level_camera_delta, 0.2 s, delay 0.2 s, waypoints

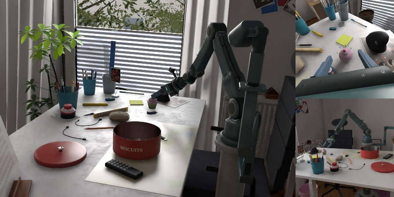R 86 569 1824, -65 57 50, 61 0 79, 81. Camera 658, 2 31 95, 100 -5 0

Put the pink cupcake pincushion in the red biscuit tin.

R475546518
